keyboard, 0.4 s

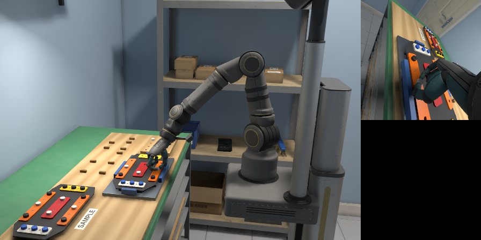R -79 566 1211, -1 100 0, -82 -1 -58, 5, tips 15 26 90, 15 51 92, 5 38 54. Base. Camera 608, 0 30 96, 100 -1 0

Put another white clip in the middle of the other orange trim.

> z5 thumb 0 -5 0 index 0 3 0
